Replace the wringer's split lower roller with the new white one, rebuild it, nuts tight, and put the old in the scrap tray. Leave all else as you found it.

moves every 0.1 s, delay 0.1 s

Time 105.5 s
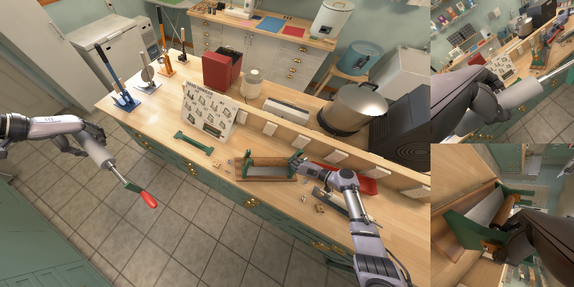C560 R615688329501557582400501500031t515525624i523570625m505571625r487568622l467568609e613629221 L405597305511599491435500424038t515481625i523428626m505428626r487427621l467429609e362585223 E500560

Rm500495499
R499498500t502518495i499489497m500493498r500497500l500498500
R499495500i499488497
R500491501
R500488500i499489498r500499500l500499500
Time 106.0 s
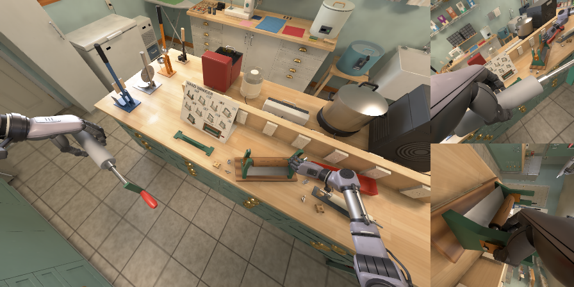C560 R615686330501557582400500500029t515526624i523570625m505570625r488566622l468566609e613629221 L405597305511599491435500424038t515481625i523428626m505428626r487427621l467429609e362585223 E500560

R500482500
R500474500
R500469500i499489497r500496499
R499468500
R499469500
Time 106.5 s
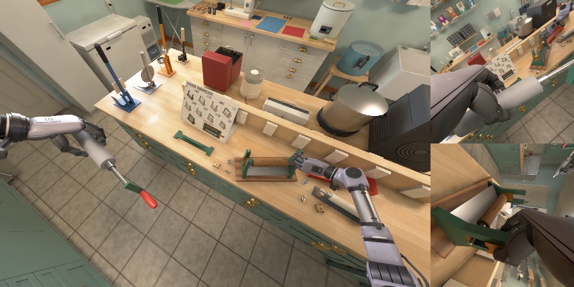C560 R615674329501557582400501500029t515526624i522569625m505570625r488565622l468566609e620623216 L405596305511599491435500424038t515481625i523428626m505428626r487427621l467429609e362585223 E500560

R500468500
R500468500
R500469500
R500472500
R500477500
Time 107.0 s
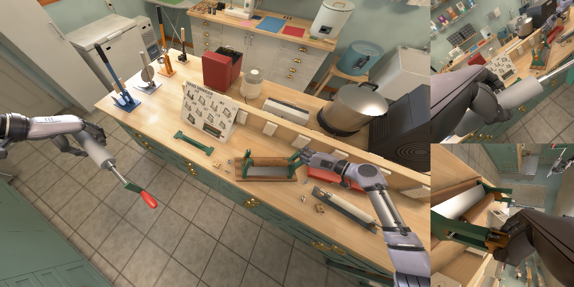C560 R615657329501558582400501500029t515526624i522569625m505570625r488565622l468566609e628613213 L405597305511599491435500424038t515481625i523428626m505428626r487427621l467429609e362585223 E500560

R499486501
R499494501
hold
hold
R493495495500502500500
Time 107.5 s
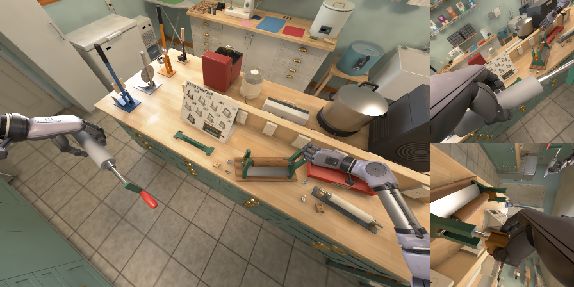C560 R615653329501557582400501500029t515526624i522569625m505570625r488565622l468566609e629611213 L405597305511599491435500424038t515481625i523428626m505428626r487427621l467429609e362585223 E500560

R485491488500505500500
R478492478500509500500
R474497472500511500500
R474507470500511500500
R478516472501510501500 Lt503476494i500513497r500502500l499501500
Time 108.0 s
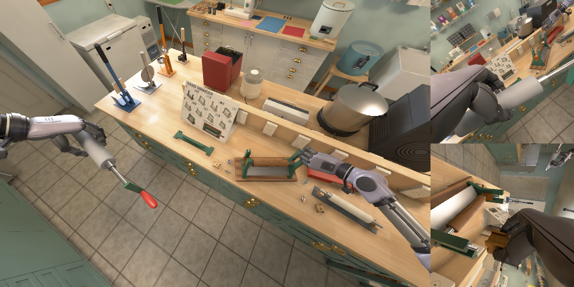C560 R606651320512558581401501514029t515526624i522569625m505570625r488565622l468566609e636597201 L405597305511599491435500424038t515481625i523428626m505428626r487427621l467429609e362585223 E500560

R483523472501510501500
R488530471501511500500
R493538472501512499500
R498543476501512500500
R504547481500513500500
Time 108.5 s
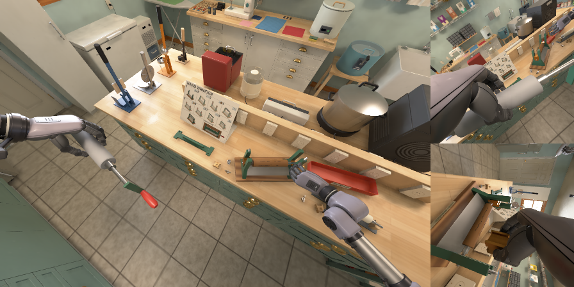C560 R600667304528557577406501534029t516526624i522569625m505570625r488565622l468566609e620620182 L405596305511599491435500424038t515481625i523428626m505428626r487427622l467429609e362585223 E500560

R509548487500512499500
R512548492500512499500
R515548495500512500500
R515549495500512500500
R515546496500511500500
